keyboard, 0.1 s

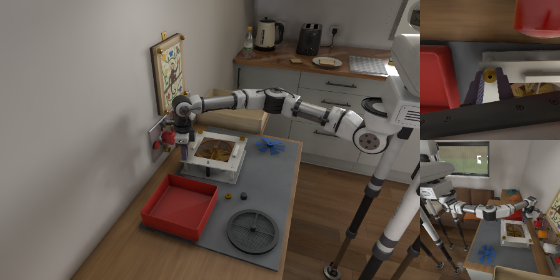R -105 694 899, 0 100 -1, 9 1 100, 22. Base. Camera 798, 0 57 82, 100 0 0

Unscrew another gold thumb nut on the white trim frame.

> z15
